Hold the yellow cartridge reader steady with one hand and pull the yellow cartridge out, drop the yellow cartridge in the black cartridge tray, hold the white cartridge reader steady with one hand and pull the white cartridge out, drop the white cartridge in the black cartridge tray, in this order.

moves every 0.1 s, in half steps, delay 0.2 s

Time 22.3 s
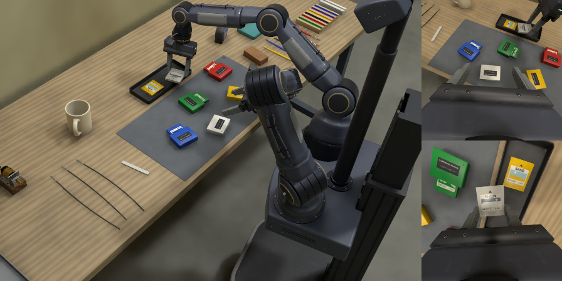C546 R492819641492598481408500538056e570748627 L537798580428565525533500594097e553716507

R487504536500534500500
R490512525500524500500
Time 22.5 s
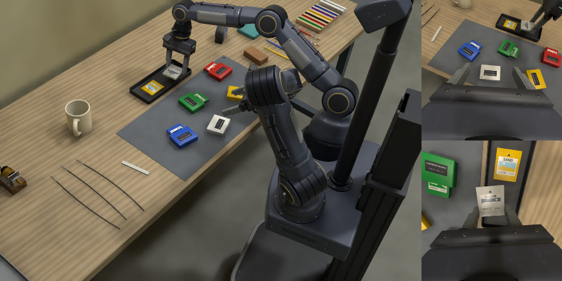C546 R490819646490598483414500551056e569750628 L537798580428565525533500594097e553716507

R495522515501516501500
R498532507
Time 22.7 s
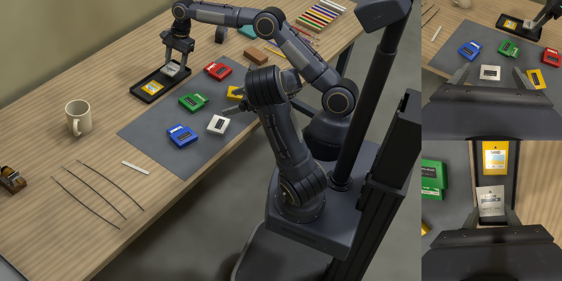C546 R489821650488598483420500559056e568752628 L537798580428565525533500594097e553716507

R501536501
R501528499
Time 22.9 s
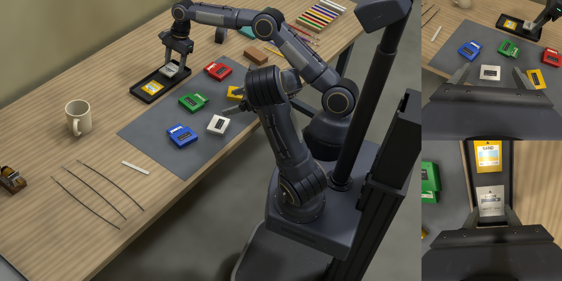C546 R489824651487598484422499562056e567753629 L537798580428565525533500594097e553716507

R501516499500500500514
R503506497500500500508
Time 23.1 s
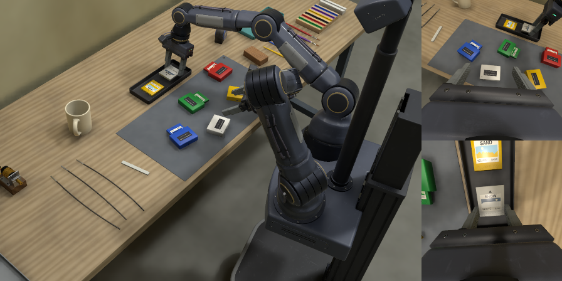C546 R489828651487598484421499562056e567754629 L537798580428565525533500594097e553716507

hold
R501498499
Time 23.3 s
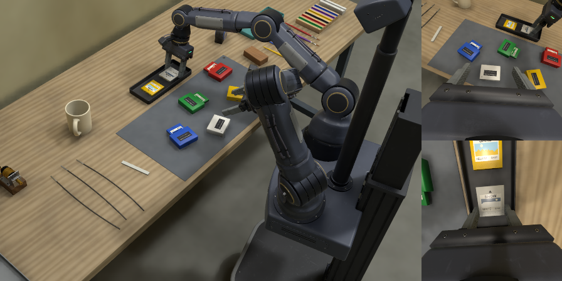C546 R489829651487598484422500562056e567755630 L537798580428565525533500594097e553716507

hold
hold
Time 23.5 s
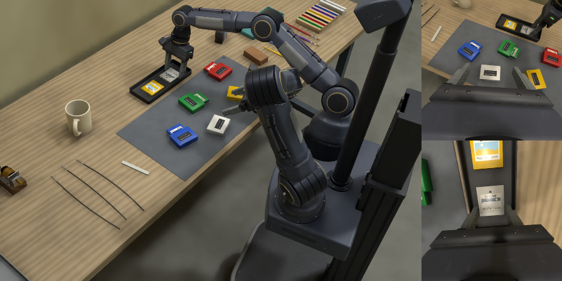C546 R489829651487598484421500562064e567755630 L537798580428565525533500594097e553716507

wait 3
R501484499
R501468499
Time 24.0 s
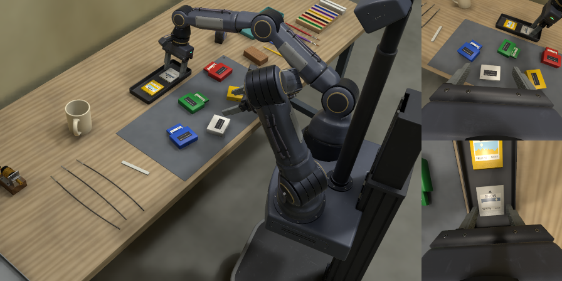C546 R489829651487598484421500562064e567755630 L537798580428565525533500594097e553716507

R503444497
R507424496500500500540
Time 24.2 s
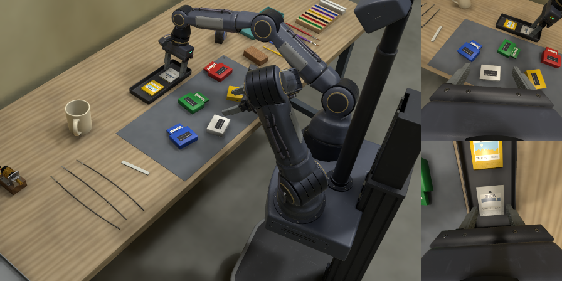C546 R489827651487598484421500562064e567754629 L537798580428565525533500594097e553716507

R523408492500500500540
R542406486500500500540
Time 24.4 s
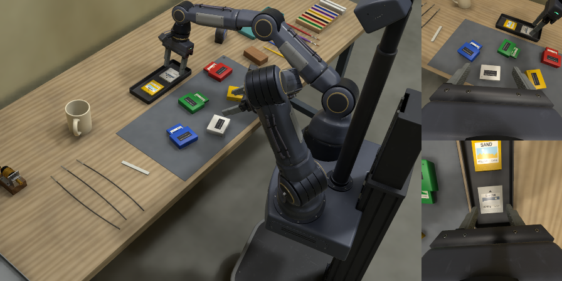C546 R489821651487598484421500562064e568751628 L537798580428565525533500594097e553716507

R562418481500500500540
R572434480500500500540e569424499
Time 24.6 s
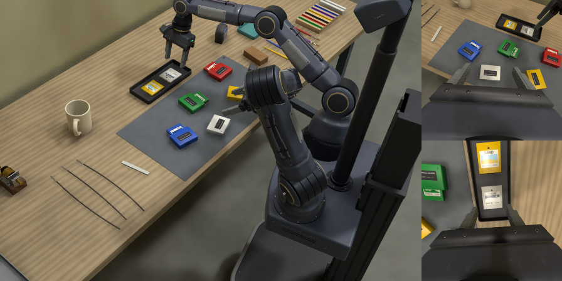C546 R492811650487598484421499562064e573744627 L537798580428565525533500594097e553716507

R560458483499500499532e558446501
R539480486e534472501
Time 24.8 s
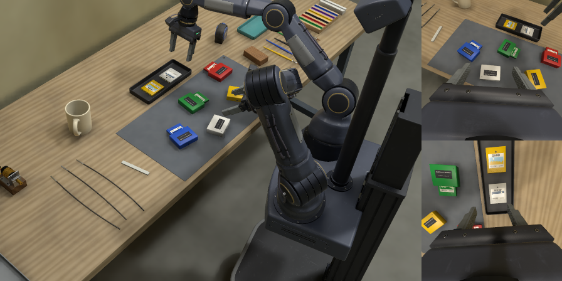C546 R499803648487598484422499562085e581735627 L537798580428565525533500594097e553716507

R519496494
hold
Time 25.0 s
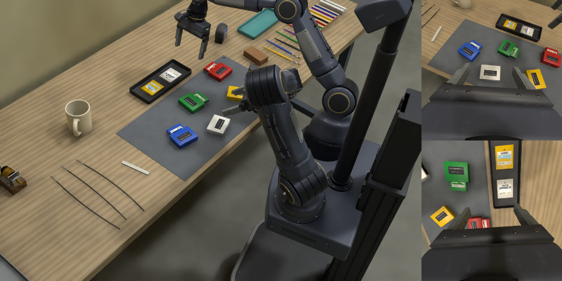C546 R504799646487598484422500562104e585732627 L538798580428565525533500594097e553715507

R501498499
hold
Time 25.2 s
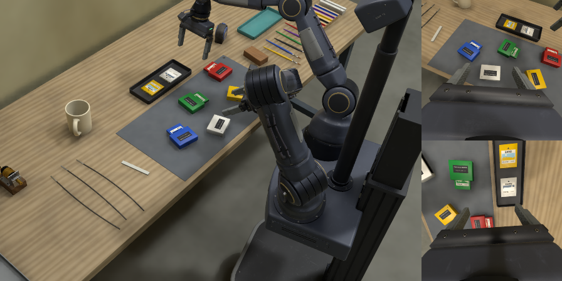C546 R506799646487598484422500562110e586731627 L537798580428565525533500594097e553716507

hold
hold
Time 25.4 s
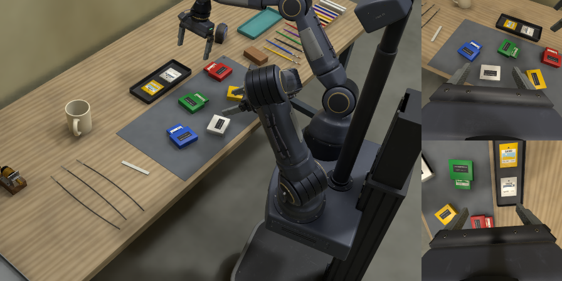C546 R506799646487598484422500562110e586731627 L537798580428565525533500594097e553716507

hold
hold
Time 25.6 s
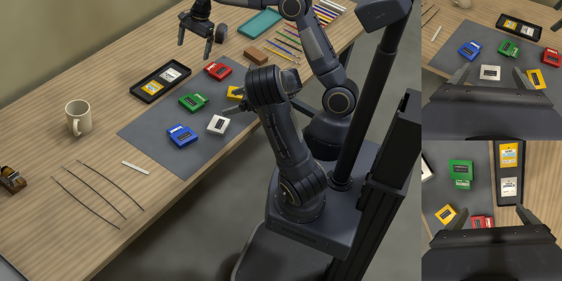C546 R506799646487598484422500562110e586731627 L537798580428565525533500594097e553716507

hold
hold
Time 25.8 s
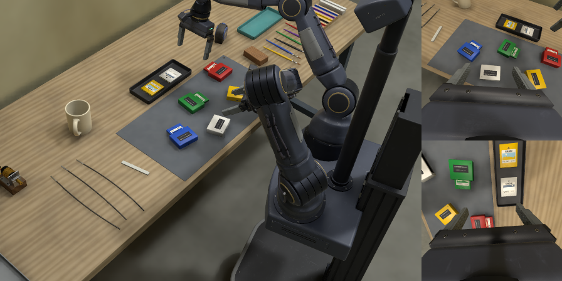C546 R505799646487598484422500562110e585731627 L537798580428565525533500594097e553716507

hold
hold
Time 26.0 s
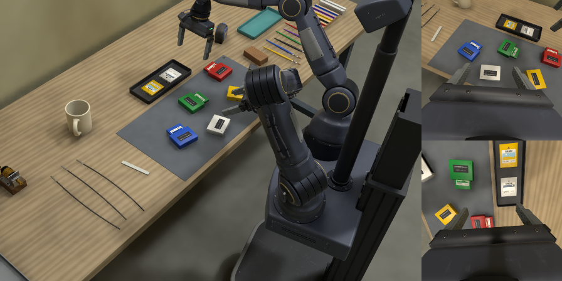C546 R505799646487598484422500562110e585731627 L537798580428565525533500594097e553716507

done
